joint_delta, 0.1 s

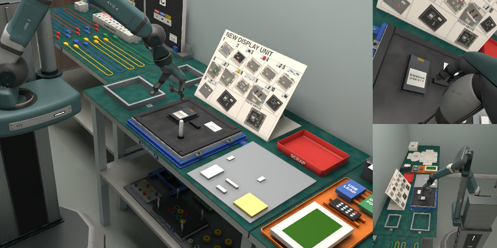R joints -64 22 109 27 0, 273 462 145, -11 -23 -97, 43 87 -26, 69, tips 15 -12 123, 16 102 125, 6 43 74. Torso joints 575. Base. Camera 1380 -378 900, -65 54 -53, 62 78 4

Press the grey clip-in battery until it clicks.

R476543500457504501t500500500i500503499m500500499 B500500500
